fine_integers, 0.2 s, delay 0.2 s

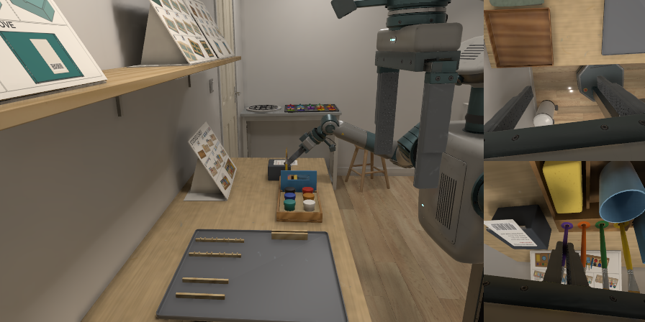R 428 -728 116, 64 -28 -72, 40 92 0, 8. L 395 394 477, 0 0 -100, 0 -100 0, 128. Base. Camera 594 861 627, 3 -95 -30, -100 -2 -4
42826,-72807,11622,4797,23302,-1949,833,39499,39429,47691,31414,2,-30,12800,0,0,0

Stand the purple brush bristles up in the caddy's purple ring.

42918,-72859,11602,4800,23313,-1946,2233,39509,39422,47684,31417,2,-33,12800,2,-3,-1
